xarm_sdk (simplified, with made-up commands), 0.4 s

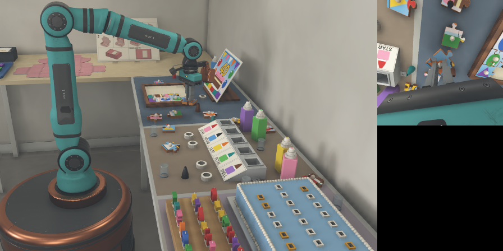R 556 -178 96, 0 -1 -100, -5 100 0, 12. Base. Camera -400 -1533 710, 52 74 -41, 82 -57 2
arm.set_servo_cartesian([556.0, -178.0, 95.7, -179.7, -0.3, -177.0])
arm.set_gripper_position(94)
base.move(0.0, 0.0, 0.0)

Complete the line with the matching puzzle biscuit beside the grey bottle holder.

arm.set_servo_cartesian([613.0, -73.4, 97.3, -180.2, 0.0, -158.9])
arm.set_gripper_position(75)
base.move(-0.1, 0.2, 0.0)
